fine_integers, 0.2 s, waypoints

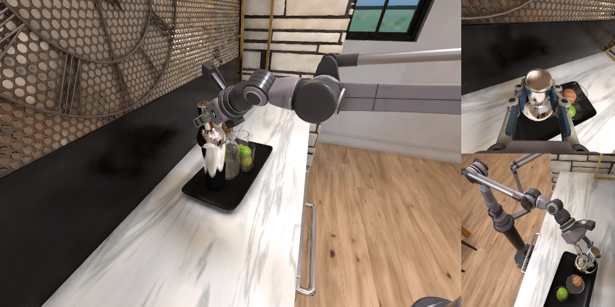R 585 278 257, 82 17 -54, 30 -94 16, 36. Camera 80 442 491, 75 -36 -55, -43 -90 0
58463,27842,25663,-26997,-5391,-15026,3560

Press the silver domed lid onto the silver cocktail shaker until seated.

58795,26910,25763,-27004,-5395,-15011,0
